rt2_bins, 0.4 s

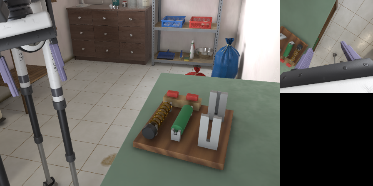R 604 -185 266, 21 5 -98, -43 -89 -13, 80. Camera 1025 -415 453, -55 71 -44, 80 60 -2

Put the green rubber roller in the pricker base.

0 163 193 116 155 63 83 148
